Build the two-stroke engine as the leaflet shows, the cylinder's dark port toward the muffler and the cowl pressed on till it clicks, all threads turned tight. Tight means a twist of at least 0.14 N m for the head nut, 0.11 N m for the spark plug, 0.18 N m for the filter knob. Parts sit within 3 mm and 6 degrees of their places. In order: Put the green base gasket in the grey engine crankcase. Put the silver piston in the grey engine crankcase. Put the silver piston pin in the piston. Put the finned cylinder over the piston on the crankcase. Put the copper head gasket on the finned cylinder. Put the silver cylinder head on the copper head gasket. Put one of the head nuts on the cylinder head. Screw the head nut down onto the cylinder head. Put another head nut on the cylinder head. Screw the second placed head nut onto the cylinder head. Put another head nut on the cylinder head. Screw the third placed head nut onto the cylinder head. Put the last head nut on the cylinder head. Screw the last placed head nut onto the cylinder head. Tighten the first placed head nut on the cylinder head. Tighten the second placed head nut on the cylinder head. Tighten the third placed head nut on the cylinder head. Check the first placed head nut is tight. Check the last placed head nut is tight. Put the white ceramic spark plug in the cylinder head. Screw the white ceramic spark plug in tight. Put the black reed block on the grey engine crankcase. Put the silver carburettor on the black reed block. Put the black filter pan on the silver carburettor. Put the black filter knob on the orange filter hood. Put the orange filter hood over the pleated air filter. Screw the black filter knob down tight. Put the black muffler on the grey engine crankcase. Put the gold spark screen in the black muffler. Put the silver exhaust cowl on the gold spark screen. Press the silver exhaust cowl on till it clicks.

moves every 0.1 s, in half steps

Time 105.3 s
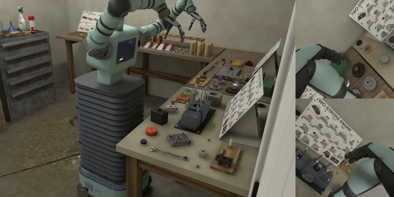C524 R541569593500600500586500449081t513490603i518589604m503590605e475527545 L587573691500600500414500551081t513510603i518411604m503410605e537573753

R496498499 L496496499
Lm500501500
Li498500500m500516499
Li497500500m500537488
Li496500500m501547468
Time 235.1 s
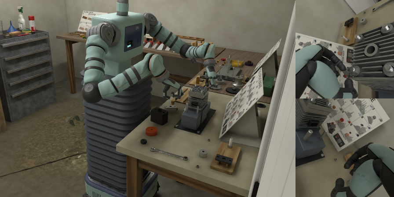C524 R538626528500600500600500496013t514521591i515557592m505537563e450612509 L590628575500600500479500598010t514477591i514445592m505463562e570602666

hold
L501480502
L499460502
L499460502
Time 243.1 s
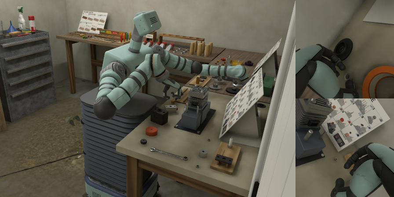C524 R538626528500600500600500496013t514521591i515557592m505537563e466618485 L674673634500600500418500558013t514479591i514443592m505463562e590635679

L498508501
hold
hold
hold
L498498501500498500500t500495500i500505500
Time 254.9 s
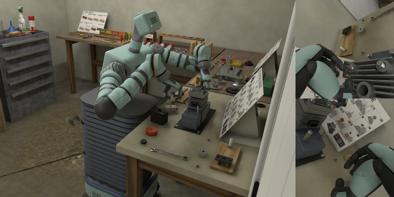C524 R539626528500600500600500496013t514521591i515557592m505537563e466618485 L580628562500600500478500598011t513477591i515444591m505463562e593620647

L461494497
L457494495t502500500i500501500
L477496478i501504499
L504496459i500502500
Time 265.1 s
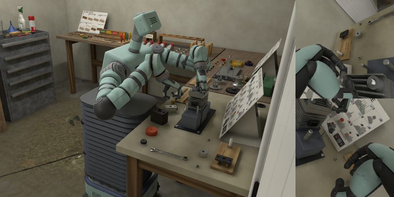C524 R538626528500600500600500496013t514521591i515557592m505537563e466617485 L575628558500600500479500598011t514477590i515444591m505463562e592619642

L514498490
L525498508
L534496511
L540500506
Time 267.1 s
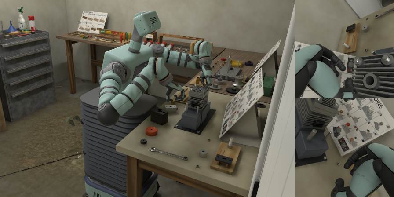C524 R542629527500600500599500512013t514521591i515557592m505537563e470626487 L583624568500600500473500596011t515477590i515444591m505463562e595616653

R530524499500462500500e536560519 L507496609499480502500e508494599
R530524497500462500500e539556522 L508498609502480501500e500496602
R531524495498464499500e537546522 L509502607502480501500e491492604
R531524495498464499500e537538522 L507504607502478501500e483490610
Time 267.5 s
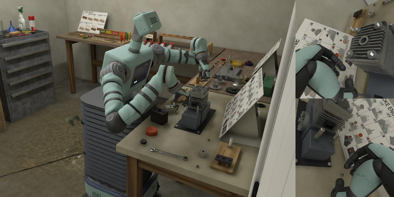C524 R549636525500600500591500541013t514521591i515557592m505537563e477637491 L585624592501600499458501591011t515477590i515444591m505463562e595615676

R530524497498464499500 L507504607502480501500e472488611
R530524497498464499500 L507502607501480502500e462490612
R530524497500462500500 L507502600503480503500
R531524495500462500500 L505504587504484501500
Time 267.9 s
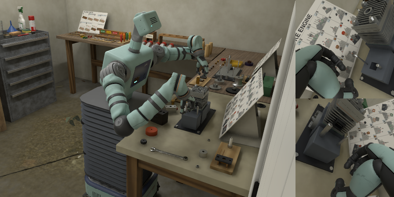C524 R556642524499600500576500565013t514521591i515557592m505537563e485643495 L587625615500600499445501583011t515477590i515444591m505463562e587612701

R531524495498464499500 L504502568502488501500
R529526494498464499500 L501500551502490501500e465492546
R530524492501464498500 L500500527
R531524493501464498500
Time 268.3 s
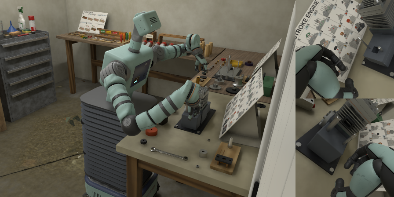C524 R564648523500600501554500584013t514521591i515557592m505537563e493644499 L588626626500600500439500579011t515477590i515444591m505463562e579610713

R531526495498464499500e547500523
R529524494498464499500
R529522494498464499500
R529522494498462499500
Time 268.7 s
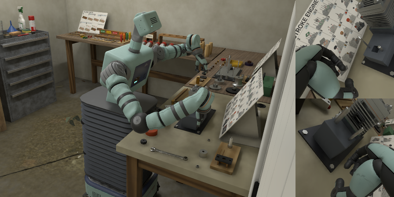C524 R571654521499600500528500596013t514521591i515557592m505537563e503642503 L588626626500600500439500579011t515477590i515444591m505463562e579610713

R530524497499462498500
R531524495499464498500
R529524494498464499500e548464521
R528522496498464499500e550456522 L498496501
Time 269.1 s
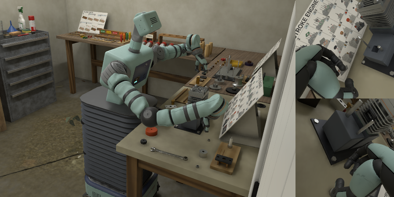C524 R578661520499600500498500600013t514521591i515557592m505537563e513636508 L588626626500600500439500579011t515477590i515444591m505463562e579610713

R527520494499466498500e551460532
R523522494499470498500
R513526498498482499500
R504528501498492499500
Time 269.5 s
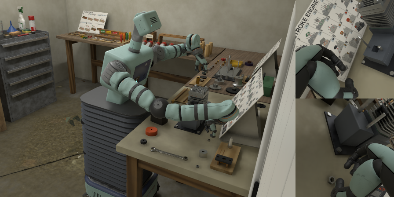C524 R584667519500600500477500597013t514521591i515557592m505537563e523630515 L588626626500600500439500579011t515477590i515444591m505463562e579609713

R498516499
hold
R496496501
R496496501500500500500
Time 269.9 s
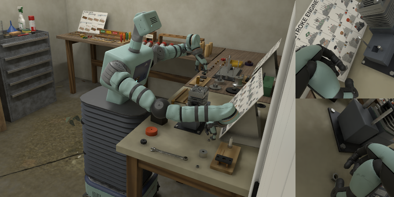C524 R584669519500600500476500597013t514521591i515557592m505537563e523631516 L588626626500600500439500579011t515477590i515444591m505463562e579609713

hold
hold
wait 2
L496496499
R494494500 L494496498
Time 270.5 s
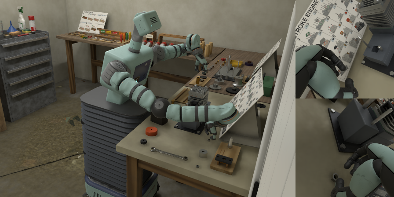C524 R584669519500600500475500597013t514521591i515557592m505537563e523631516 L588626626500600500439500579011t515477590i515444591m505463562e579609713

hold
hold
hold
R496510499
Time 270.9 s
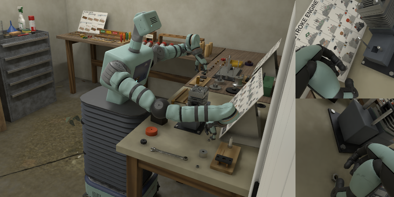C524 R584669519500600500476500597013t514521591i515557592m505537563e523631516 L588626626500600500439500579011t515477590i515444591m505463562e579609713

R496522499
R496522499
R494516500
R494508500
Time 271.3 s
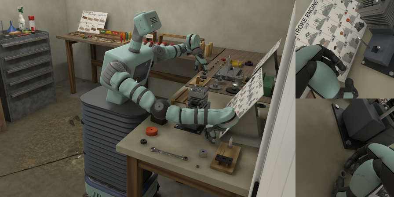C524 R584674518500600500476500597013t514521591i515557592m505537563e523633517 L588626626500600500439500579011t515477590i515444591m505463562e579609713

R496500501
hold
hold
R496498501500502500500t501503500i500498501
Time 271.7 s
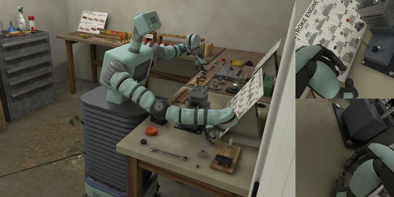C524 R584675518500600500476500597013t514521591i515557591m505537563e524633517 L588626626500600500439500579011t515477590i515444591m505463562e579609713

R496498501500504500500t500505500i500496501
Ri500495501
R496498499500498500500t500503500i500495500
Rt500502500i500495500
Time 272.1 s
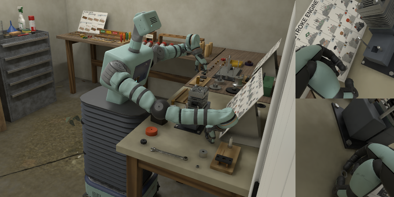C524 R584674518499600500476500597006t514526591i515552591m505537563e523633517 L588626626500600500439500579011t515477590i515444591m505463562e579609713

Ri500495500
Rt500502500i500495500
Rt500499499i500499499m500500499
Rt501502498i501497498m500500498
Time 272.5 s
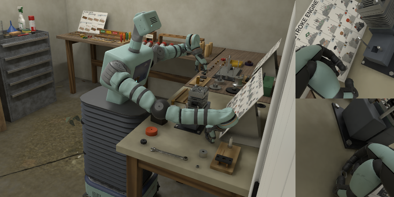C524 R584675518499600500476500597004t514526591i515549591m505536562e524633517 L588626626500600500439500579011t515477590i515444591m505463562e579609713

Rt501506497i501495497m500500497
R496496501501498498500t501506497
Rt501507497i501493497m500500497
hold
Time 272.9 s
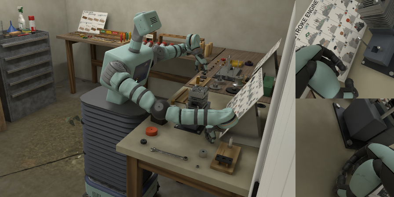C524 R584675518500600500475500597003t515527590i515549591m505537559e523633517 L588626626500600500439500579011t515477590i515444591m505463562e579609713

Rm500500497
hold
R496492501m500500497 Lt499503500i499497500
R491464501 Lt499509501i499492500
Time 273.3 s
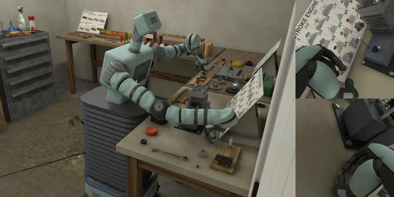C524 R584673518500600500475500597003t515527590i515549591m505537556e523633517 L588626626500600500439500579013t514478590i514443592m505463562e579609713

R485440500500502500500 Lt499510502i499491500
R477450499500514500500t500507497m500500498e470494462 Lt499507501
R471470499500528500500 Lt500503500
R466484500502534501500 Lt500501499
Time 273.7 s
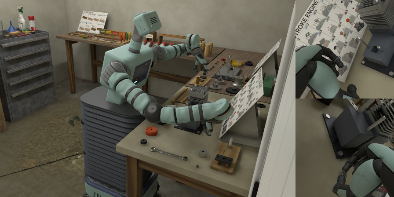C524 R579664518500600499489501599003t515527590i515549591m505537554e516633509 L588626626500600500439500579025t513486591i513435592m505463562e579609713

R463488499502536501500
R460490500502536501500m500501499
R462492501502534501500
R465492500502532501500
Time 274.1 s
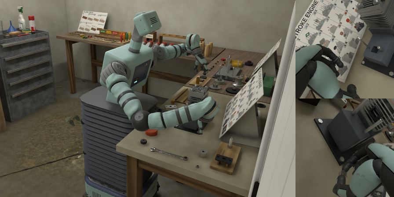C524 R571663519500600499516501599004t515527590i515549591m505538553e503639502 L588626626500600500439500579025t514486591i513435592m505463562e579609713

R469492499502528501500
R477494501502520501500
R483496501500514500500
hold
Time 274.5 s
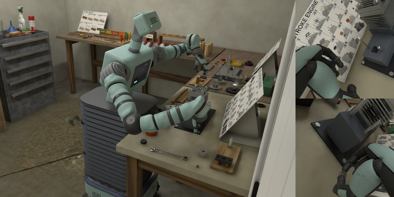C524 R567662519500600499530501595004t515527590i515549591m505538553e495642499 L588626626500600500439500579025t514486591i513435592m505463562e579609713

R496496501502502501500
hold
hold
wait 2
R500498500
